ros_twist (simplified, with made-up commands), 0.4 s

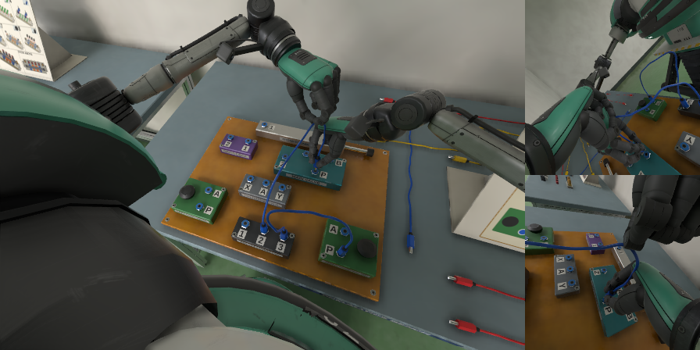R 420 140 894, -28 11 -95, 41 91 -1, 4, tips 16 36 124, 24 52 125, 7 57 126, -9 41 58, -21 40 53. L 410 151 1007, -14 -46 -87, 26 83 -48, 0, tips 18 -38 106, 20 -51 108, 7 -45 65, -10 -43 57, -22 -41 52. Base. Head 35 52. Camera 100 44 1315, 43 35 -83, 57 -82 -5

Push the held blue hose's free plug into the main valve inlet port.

right_twist: {linear: {x: 0.001, y: -0.001, z: -0.002}, angular: {x: 0.00, y: 0.00, z: 0.00}}
right_gripper: {position: 0.000}
right_thumb: {thumb_x: 0.000, thumb_y: 0.000, thumb_z: 0.000}
right_index: {index_x: 0.000, index_y: 0.000, index_z: 0.000}
right_middle: {middle_x: 0.000, middle_y: 0.000, middle_z: 0.000}
right_ring: {ring_x: -0.002, ring_y: 0.002, ring_z: -0.004}
right_little: {little_x: 0.000, little_y: 0.000, little_z: 0.000}
left_twist: {linear: {x: 0.000, y: 0.000, z: 0.000}, angular: {x: 0.00, y: 0.00, z: 0.00}}
left_gripper: {position: 0.000}
left_thumb: {thumb_x: 0.000, thumb_y: 0.000, thumb_z: 0.000}
left_index: {index_x: 0.000, index_y: 0.000, index_z: 0.000}
left_middle: {middle_x: 0.000, middle_y: 0.003, middle_z: 0.003}
left_ring: {ring_x: 0.000, ring_y: 0.000, ring_z: 0.000}
left_little: {little_x: 0.001, little_y: 0.003, little_z: 0.005}
cmd_vel: {linear: {x: 0.000, y: 0.000}, angular: {z: 0.000}}
head: {pan: 0.00, tilt: 0.00}
